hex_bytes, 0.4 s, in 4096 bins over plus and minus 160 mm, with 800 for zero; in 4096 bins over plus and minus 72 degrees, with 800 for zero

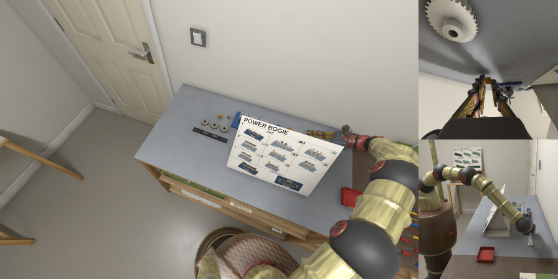R 566 852 506, -65 56 52, -62 0 -78, 14. Base. Camera 886, 0 87 49, 100 0 0

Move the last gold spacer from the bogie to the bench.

801809801800800800C51800800800
